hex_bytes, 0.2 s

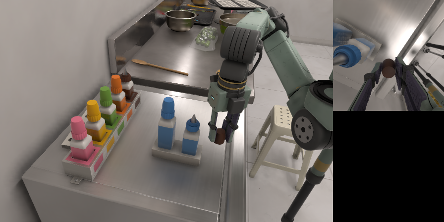R 162 433 506, 0 100 0, 96 0 28, 30. Base. Camera 538, 3 58 81, 100 -5 0

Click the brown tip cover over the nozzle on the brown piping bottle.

82D7E05D6800800800FFF800800800
